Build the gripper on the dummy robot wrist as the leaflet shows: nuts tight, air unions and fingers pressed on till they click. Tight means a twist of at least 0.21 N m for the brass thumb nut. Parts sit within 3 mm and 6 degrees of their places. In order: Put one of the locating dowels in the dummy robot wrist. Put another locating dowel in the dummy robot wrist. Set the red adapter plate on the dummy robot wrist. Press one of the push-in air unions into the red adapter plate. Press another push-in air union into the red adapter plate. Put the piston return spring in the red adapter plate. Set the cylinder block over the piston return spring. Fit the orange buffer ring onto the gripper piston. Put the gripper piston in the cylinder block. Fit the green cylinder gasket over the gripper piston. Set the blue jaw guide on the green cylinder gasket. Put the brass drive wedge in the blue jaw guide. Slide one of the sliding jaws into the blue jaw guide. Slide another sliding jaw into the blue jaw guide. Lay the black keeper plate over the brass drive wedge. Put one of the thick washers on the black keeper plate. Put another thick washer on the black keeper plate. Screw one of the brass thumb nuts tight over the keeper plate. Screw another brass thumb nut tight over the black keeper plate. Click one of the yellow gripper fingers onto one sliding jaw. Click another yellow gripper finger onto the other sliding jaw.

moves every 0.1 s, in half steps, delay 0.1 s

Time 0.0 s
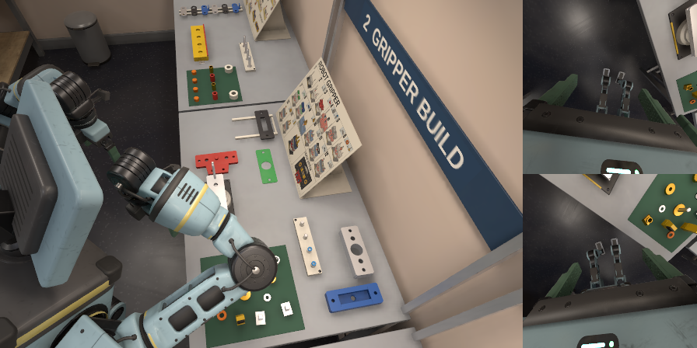C555 R446686343500600501582500443110e505668310 L400680392501600500582500443110e337661418

hold
R500494500 L500494500
R499480498e500478496 L499480498e498480497
R499464498502500499500e498460492 L499464498502500499500e494460494
R499452498e497450490 L499450498e495450491
R500450500e494454494 L499450498e498454492
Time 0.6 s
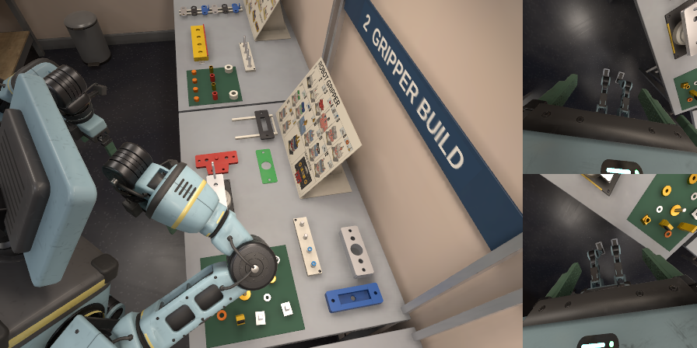C555 R445680343501600502583500444110e505663309 L400674392501600501582500443110e337657418

R500452500e494456494 L500452500500500500500e500458493
R500456500e494456494 L500454500e498458492
R500464500e496462493 L500464500e496462493
R500462500e495462491 L500464500e496462493
R500460500e494458490 L500460500e495458491
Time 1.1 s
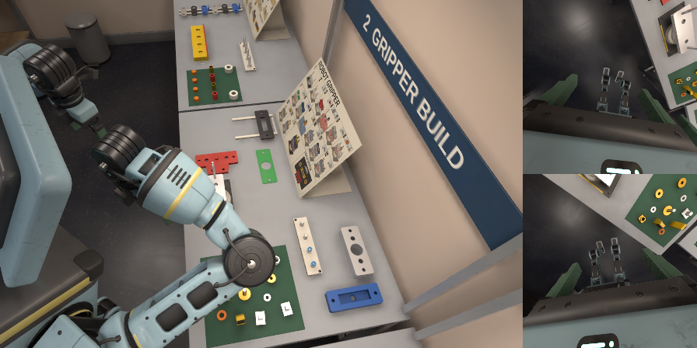C555 R445668343501600502583500444110e503651308 L400662392501600501582500443110e336645415

R501468502e495462487 L501466502e495462491
R501484502e497476488 L502486503498500501500e494476494
R501500502498500501500 L502502503
L501506502
hold
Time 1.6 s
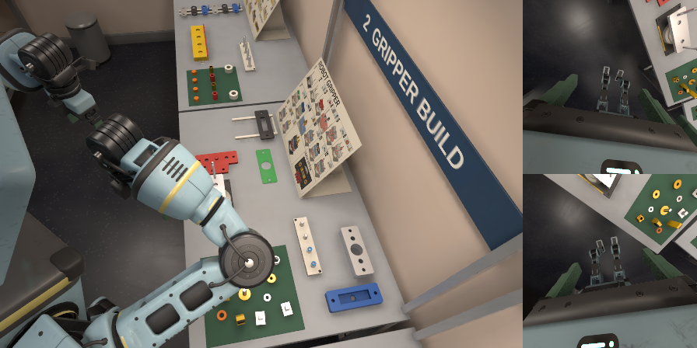C555 R446663343500600500582500443110e502643305 L400657393501600500583500444110e335637414

R500494500
hold
B502501498
B509503489
B519506476
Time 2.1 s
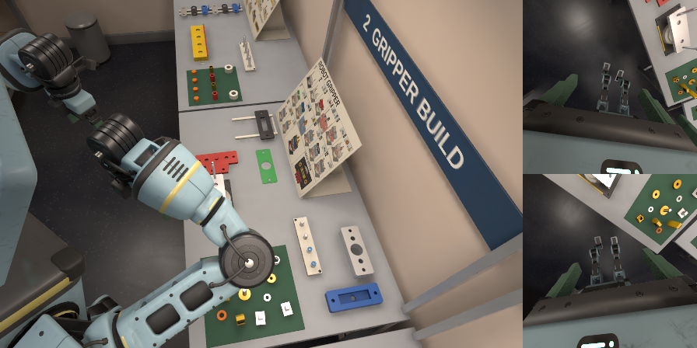C555 R446662343500600501582500443110e502644305 L401656393501600501582500443110e335637414

B531510462
B542513450
B550515440
B556516433
B559517428
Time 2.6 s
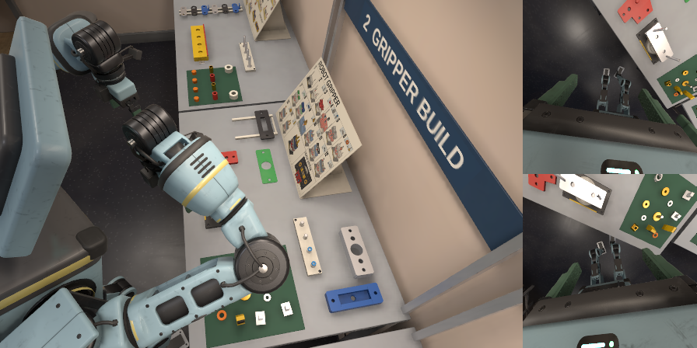C555 R462662350500600501571500429110e510644303 L426657407501600500571499430110e361637436

B560517426
B559517428
B555516433
B549514441
B541512450
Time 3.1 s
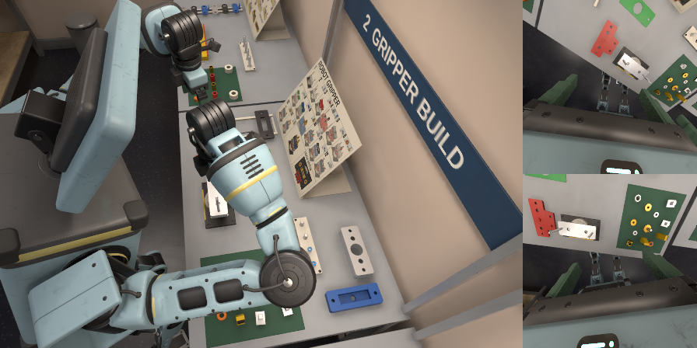C555 R488663355500600501550500413110e521644297 L468657420501600500550499413110e414637465

B531510462
B519507475
B508503489
hold
hold
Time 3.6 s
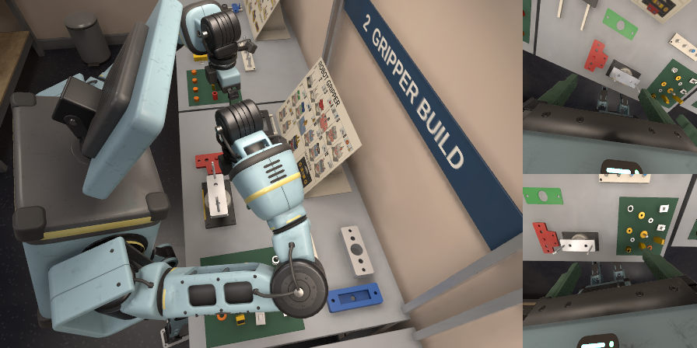C555 R498663355500600500540500409110e526644292 L485657421501600500541500409110e441637473

hold
hold
hold
hold
hold
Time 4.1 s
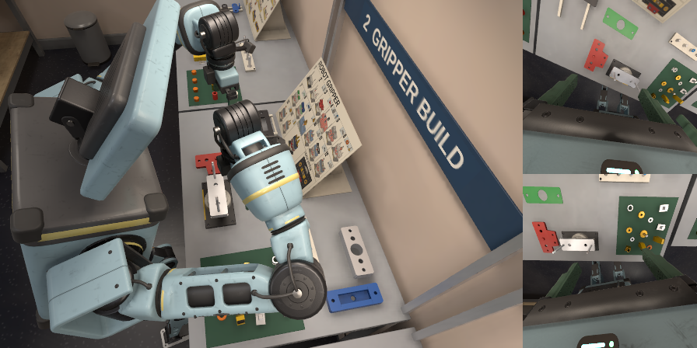C555 R498662355500600501541500409110e526644292 L485657421501600500541500409110e440637473

R514520504500500500460e500496484 L486504515e477494511
R533544509500498500460e498492469 L472508535e451490527
R547564512500496500460e497494463 L457512553e423484538
R556576516500496500460e496494465 L444514566e400478543
R563588516500496500460e499508475 L434516576e384482543
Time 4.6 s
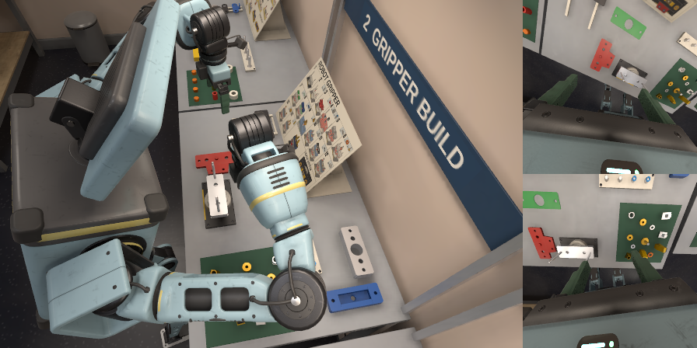C555 R505673357500600500542500409067e525643287 L478659429501600500541500409110e431635478

R567592516502496499466e505532488 L429518581e381494538
R568594518502496499500 L429518581e388512531
R568594518500496500500 L431518580
R568594518500496500500 L437518574
R568594518501496497500 L443518564
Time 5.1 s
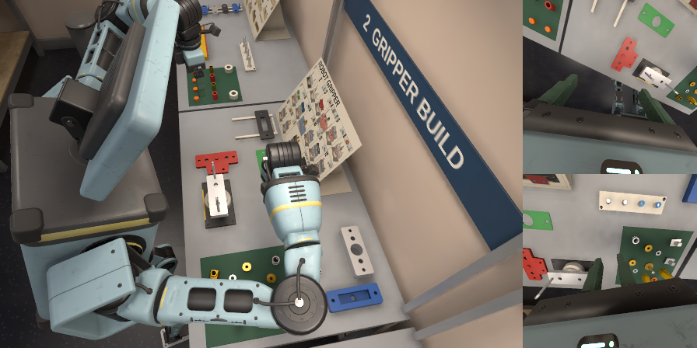C555 R524698361500600500546500411026e527651285 L459664451502600500541499409110e400637488

R567594519501496497500 L458516548
R567592519500496500500 L474516531501500502500
R561586517500496500500 L489510513
R553578515502496499500 L498502504
R539560512
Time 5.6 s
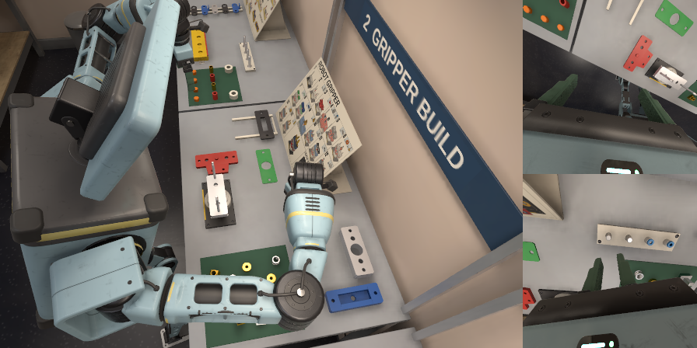C555 R541722366500600500549500413026e527664290 L451668460501600500541500409110e387644490

R525542506
R509520504
hold
R501500502
hold
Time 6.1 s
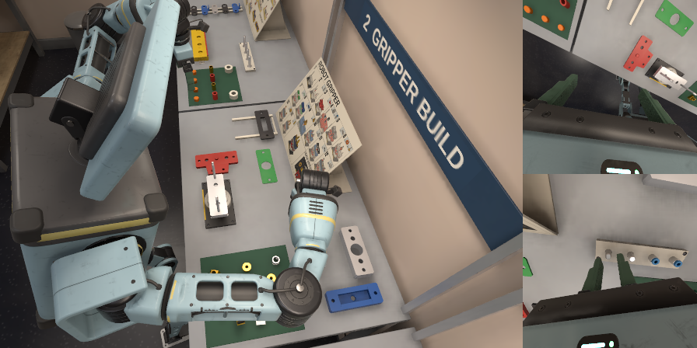C555 R546730367500600501549500413026e527669293 L451667460501600500541500409110e387644490

hold
R499510503
R500522504
R500528504
R501524502
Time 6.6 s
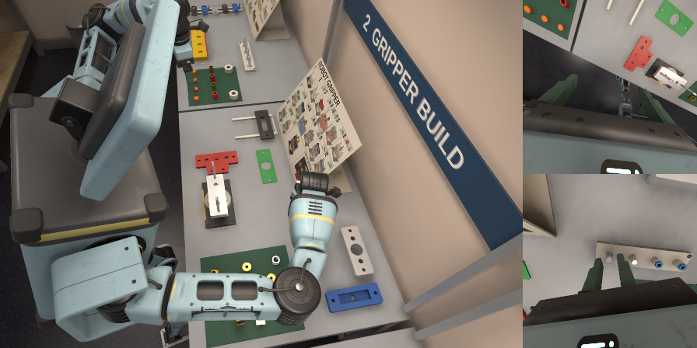C555 R546733368500600501549500413026e527670294 L451667460501600500541500409110e387644490

R500514500
hold
hold
R500500500500498500474
hold
hold
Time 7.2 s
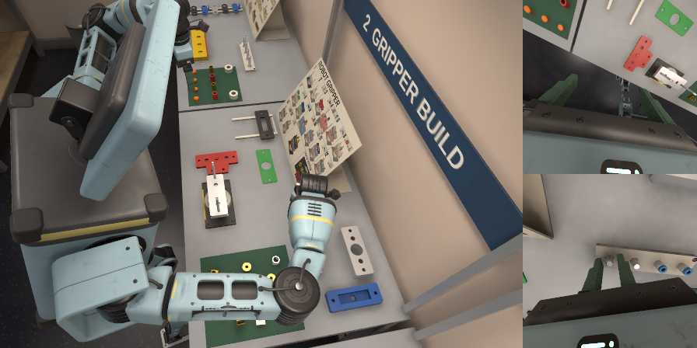C555 R546735368500600501550500413024e526672294 L451667460501600500541500409110e387644490

hold
hold
hold
R500492500
R500474500
R501458502
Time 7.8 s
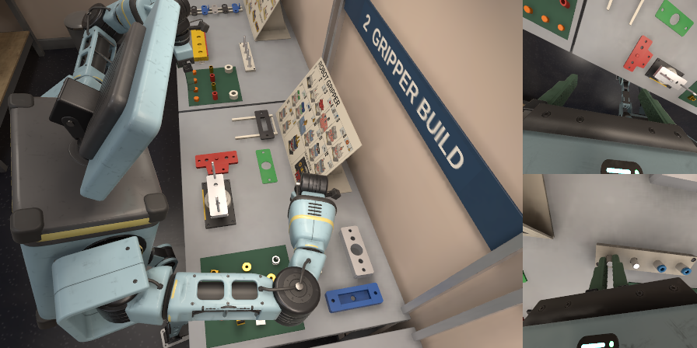C555 R546734368500600501550500413010e526671294 L451667460501600500541500409110e387644490

R499450503
R500458500
R500480500
R500496500
hold
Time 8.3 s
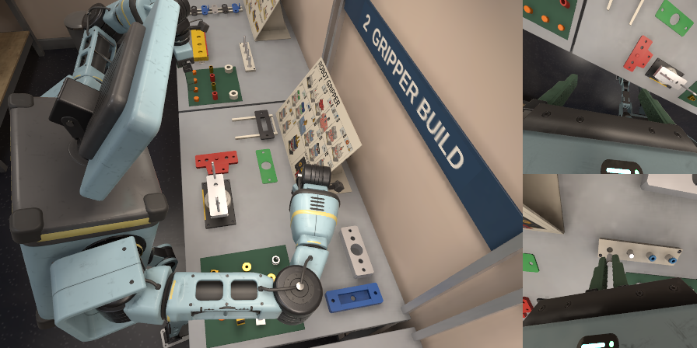C555 R546725368500600501550501413010e527667293 L451667460501600500541500409110e387644490

hold
R480486509500494500500
R456472519500484500500
R429456530500476500500
R412448536500470500500
R403440541500466500500
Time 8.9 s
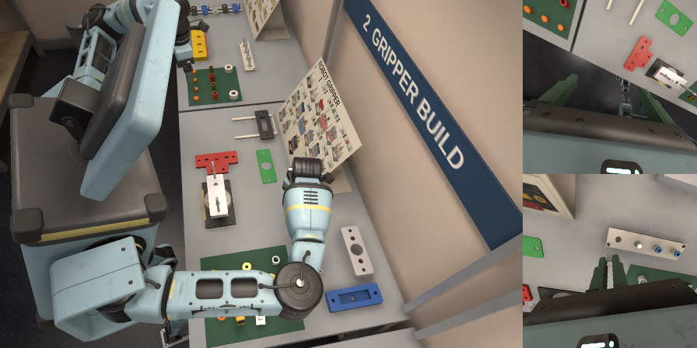C555 R537720372500600501559500419010e527664295 L451667460501600500541500409110e387644490

R399438541498464501500
R397436542498464501500
R398438544500464500500
R396442545501464502500
R394448544499464503500
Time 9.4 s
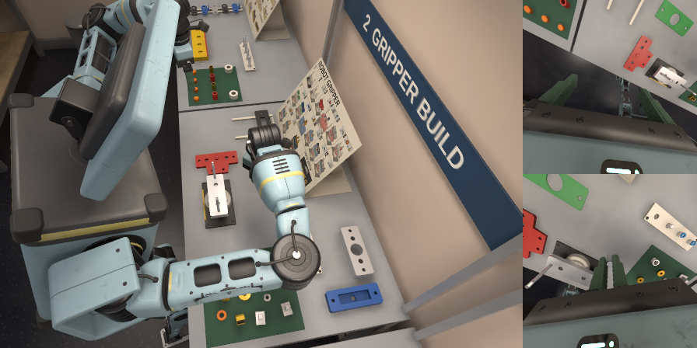C555 R510703383501600500582499443010e526656308 L451667460501600500541500409110e387644490

R389466544498462501500
R387484545500462500500
R401514540500466500500
R423538531501472502500
R455554517501484502500
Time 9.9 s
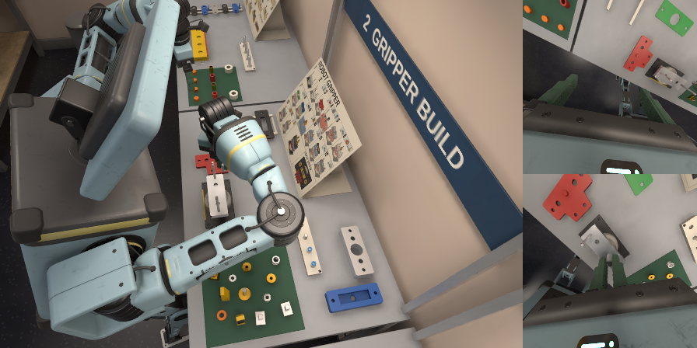C555 R481696395501600500597499474010e519652329 L451667460501600500541500409110e387644490

R481558507501494502500
R494556501500498500500
R498554501
R500550500
R500544500
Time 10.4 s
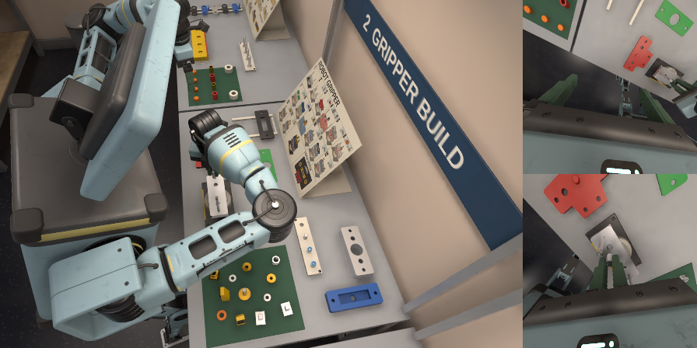C555 R474712398500600500598500482010e517661334 L451667460501600500541500409110e387644490

R502532499
R502518499
R500508500
hold
hold
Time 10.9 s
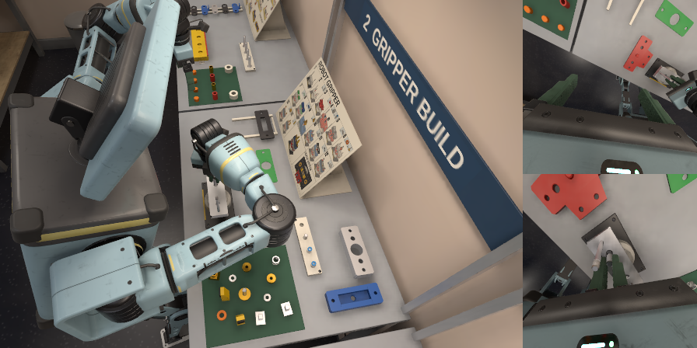C555 R475719398500600500598500482010e517665334 L451667460501600500541500409110e387644490

R498504501
R499510503
R501512502
R501512502
R500512500502500499500
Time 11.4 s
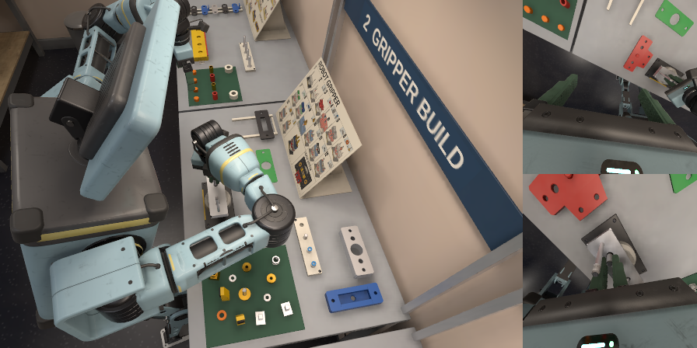C555 R474721398500600500598500482010e516666334 L451667460501600500541500409110e387644490

R500510500
R500510500
R500510500
hold
hold
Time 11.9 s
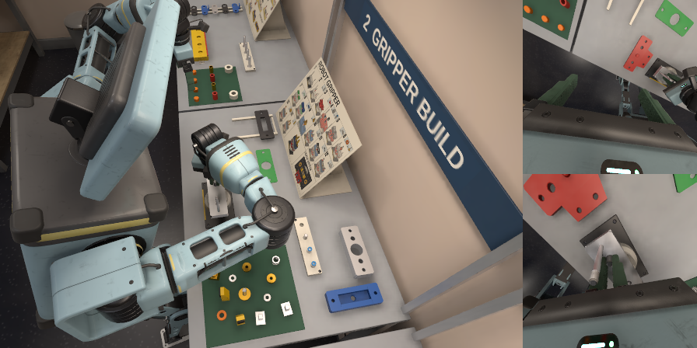C555 R475724398501600501598499482010e516667334 L451667460501600500541500409110e387644490

R500500500500500500515
R500500500500500500510
hold
hold
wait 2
R500482500
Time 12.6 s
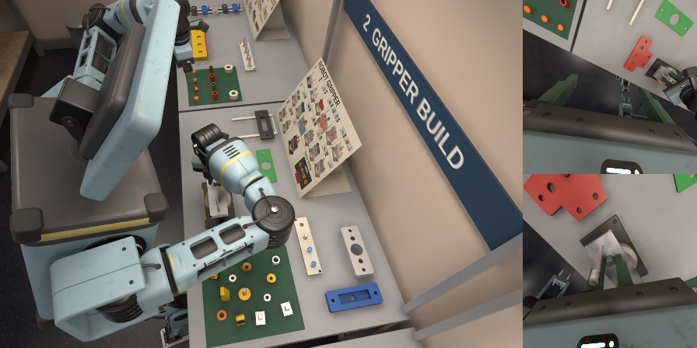C555 R475724398501600501598499482020e516667334 L451667460501600500541500409110e387644490

R500460500
R500436500
R506418499
R527410487501506502500
R553416471501514502506e522450455
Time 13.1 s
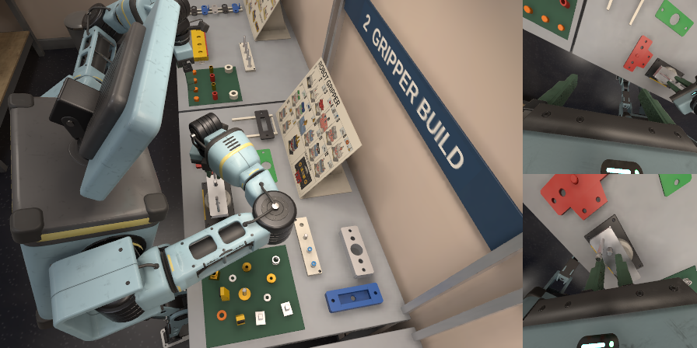C555 R475711398501600501598499482020e517660334 L451667460501600500541500409110e387644490

R581448457498522501500
R600482446498528501500
R609506441500530500500 L500500500
R606520440500528500500
R603536442497528499500
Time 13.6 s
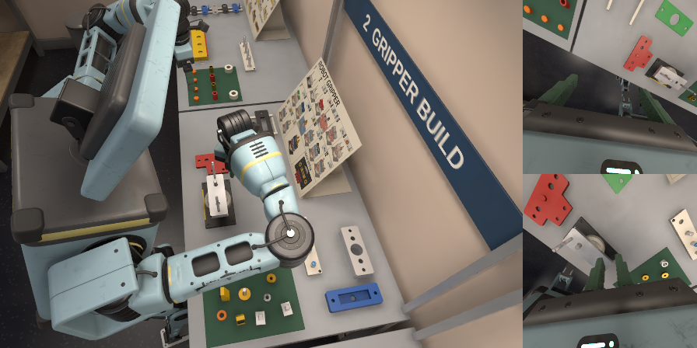C555 R497699386500600501592500462020e525655314 L451667460501600500541500409110e387644490

R599548444497528499500
R596556446500526500500
R594558447500526500500
R596558446499526498500
R594558447499526498500
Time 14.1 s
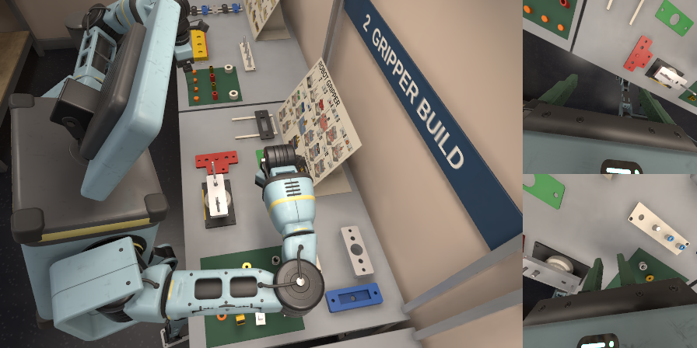C555 R524712371500600501580501440026e527662294 L451667460501600500541500409110e387644490

R587556451500524500500
R579552456500522500500
R559544465499516498500e495510480
R536532479501510497500
R517516490
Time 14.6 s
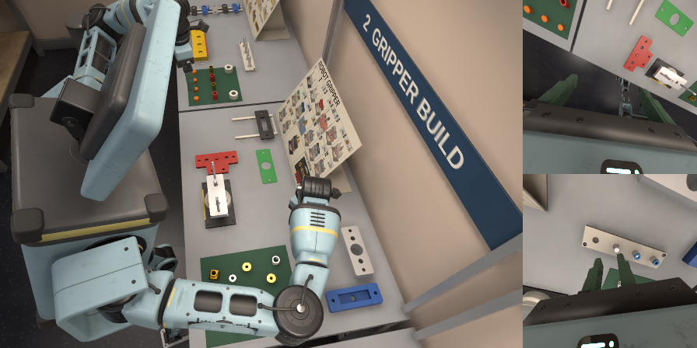C555 R546727358499600500565501424026e526668284 L451667460501600500541500409110e387644490

hold
hold
hold
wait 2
R501514502
R500528500
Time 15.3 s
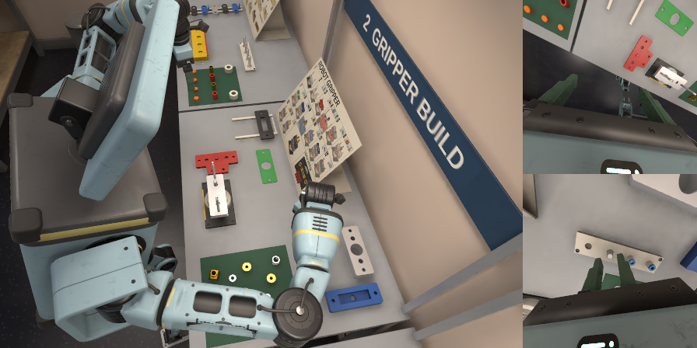C555 R548729357500600501564500423026e526669283 L451667460501600500541500409110e387644490

R500534500
R500530500
R500518500
hold
hold
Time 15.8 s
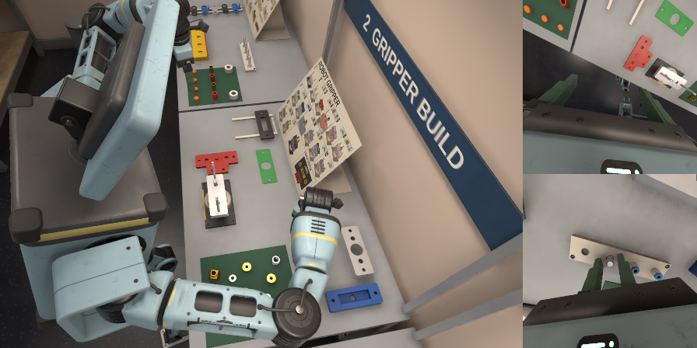C555 R548736357500600501564500423026e526672284 L451667460501600500541500409110e387644490

R499500498500500500474
hold
R500500500
hold
R498498501
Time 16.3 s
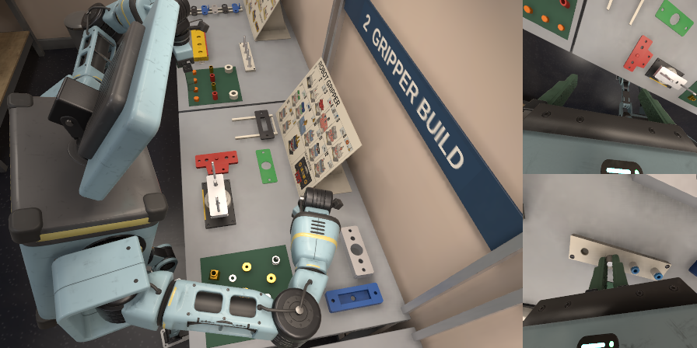C555 R548736357500600501564500423010e526672284 L451667460501600500541500409110e387644490

R500482500
R501464502
R501452502
R500452500
R500468500
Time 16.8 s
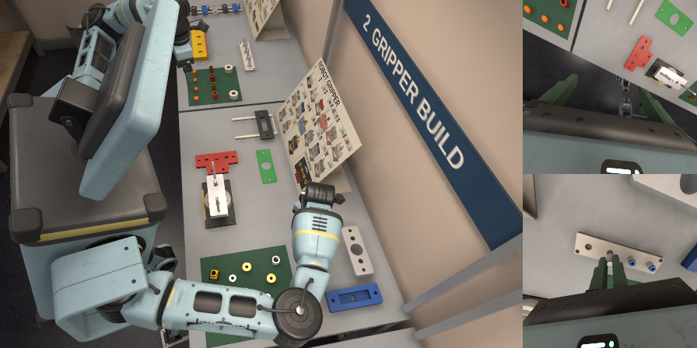C555 R548728357501600501564500423010e526669283 L451667460501600500541500409110e387644490

hold
hold
hold
R478486506500494500500
R454470516500488500500
R429454525500480500500
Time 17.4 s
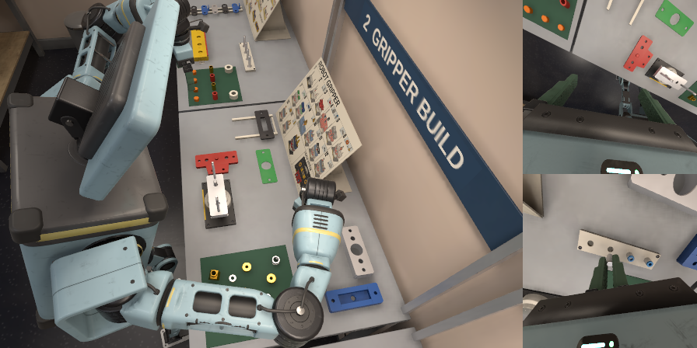C555 R546724358500600501565500424010e526667283 L451667460501600500541500409110e387644490

R411446529499474503500
R403438532498472501500
R399434534500472500500
R396434536501470502500e503462545
R395436534501470502500
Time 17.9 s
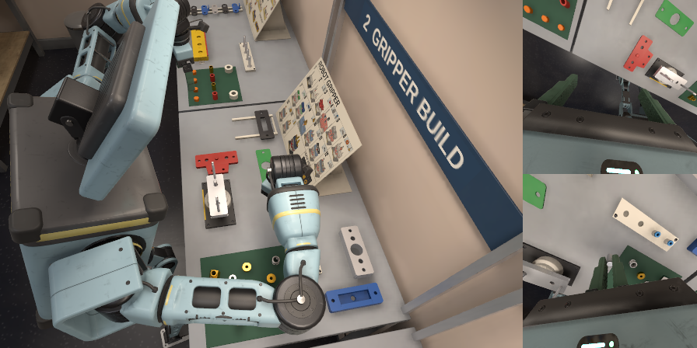C555 R523709365501600501581500441010e527661289 L451667460501600500541500409110e387644490

R393440535500470500500
R391448536498470501500
R386468539499468503500
R387492536501468502500
R408522529501474502500
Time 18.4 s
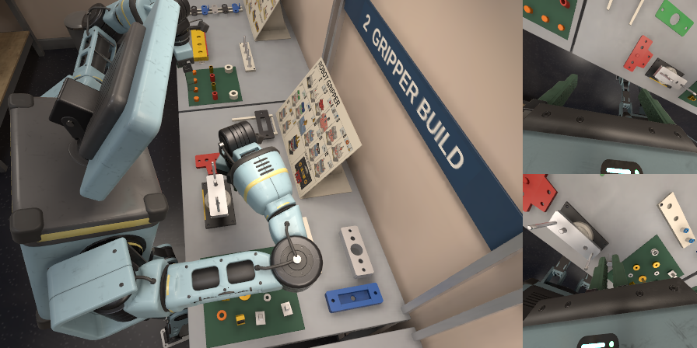C555 R493695375500600500594500467010e526652306 L451667460501600500541500409110e387644490

R435546520500480500500
R465558511e495526526
R486558504501496502500e500526507
R497556499501498502500
R502554499
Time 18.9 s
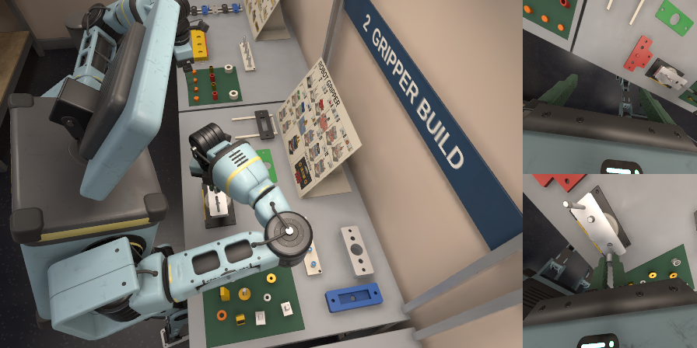C555 R478706380500600501598500482010e523657318 L451667460501600500541500409110e387644490

R500548500
R500544500
R500532500
R500518500
R500508500
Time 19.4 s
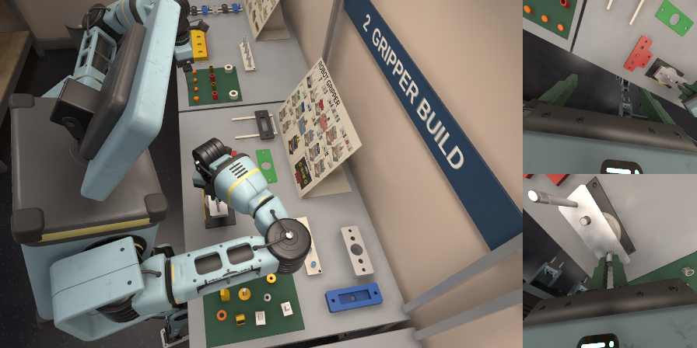C555 R478719380500600501598500482010e524664318 L451667460501600500541500409110e387644490

hold
hold
hold
R499502498
R501504497499500498500
R502508499
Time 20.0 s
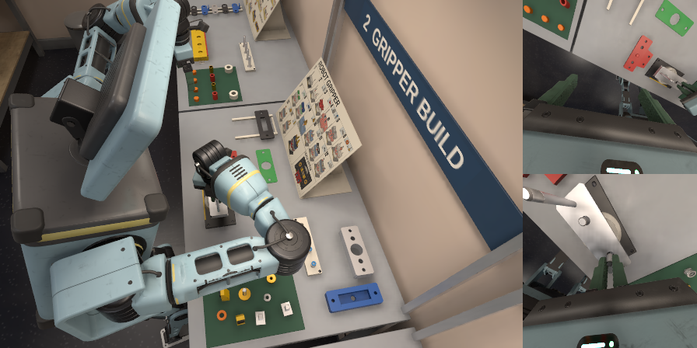C555 R478720380500600501598500482010e524665318 L451667460501600500541500409110e387644490

R500510500
R500510500
R500510500
R500512500
R500510500
